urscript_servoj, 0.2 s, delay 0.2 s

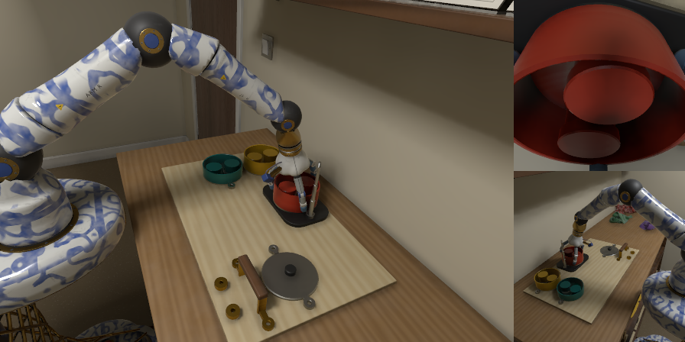R joints -1 50 -12 78 25 38 -97, 688 -47 64, 29 7 -95, 26 95 15, 126, tips 0 -73 147, 62 34 147, -61 34 147. Torso joints 580. Base. Camera 242 -639 589, 39 74 -54, 90 -44 5
servoj([-0.0163, 0.8725, -0.2146, 1.3631, 0.4295, 0.6678, -1.6891])
rq_move(28)
set_thumb([0.000, -0.073, 0.147])
set_index([0.062, 0.034, 0.147])
set_middle([-0.061, 0.034, 0.147])
set_torso([0.580])
set_base([0.000, 0.000, 0.0000])

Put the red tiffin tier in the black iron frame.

servoj([-0.0129, 0.8777, -0.2101, 1.3645, 0.4308, 0.6593, -1.6935])
rq_move(55)
set_thumb([0.003, -0.056, 0.149])
set_index([0.037, 0.020, 0.149])
set_middle([-0.042, 0.023, 0.150])
